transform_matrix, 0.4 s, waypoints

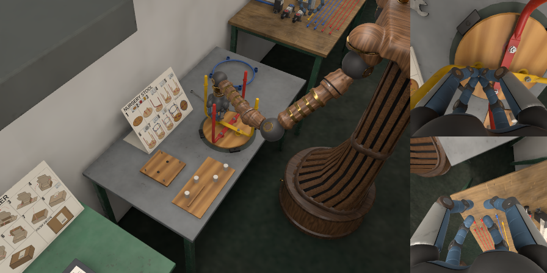R 540 -487 388, 0 0 -100, 43 -90 0, 40, tips 0 -30 179, 30 0 179, 0 30 179, -29 0 178. L 683 345 72, 0 0 -100, -60 -80 0, 7, tips 0 13 179, 12 0 179, -1 -13 180, -13 0 179. Base. Camera -42 1617 1579, 35 -55 -75, -84 -54 1
right matrix: 0.903 0.430 -0.002 0.540 0.430 -0.903 0.002 -0.487 -0.001 -0.003 -1.000 0.388; gripper: 0.040; thumb: 0.000 -0.030 0.179; index: 0.030 0.000 0.179; middle: 0.000 0.030 0.179; ring: -0.029 0.000 0.178
left matrix: 0.798 -0.603 -0.001 0.683 -0.603 -0.798 -0.004 0.345 0.002 0.004 -1.000 0.072; gripper: 0.007; thumb: 0.000 0.013 0.179; index: 0.012 0.000 0.179; middle: -0.001 -0.013 0.180; ring: -0.013 0.000 0.179
base: 0.000 0.000 0.000

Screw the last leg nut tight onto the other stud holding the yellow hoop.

right matrix: 0.902 0.431 -0.005 0.540 0.431 -0.902 0.001 -0.487 -0.004 -0.003 -1.000 0.388; middle: 0.000 0.029 0.178
left matrix: 1.000 0.016 -0.001 0.683 0.016 -1.000 0.006 0.345 -0.001 -0.006 -1.000 0.069; gripper: 0.004; thumb: 0.000 0.011 0.178; index: 0.012 0.001 0.178; middle: 0.000 -0.012 0.179; ring: -0.011 0.000 0.178
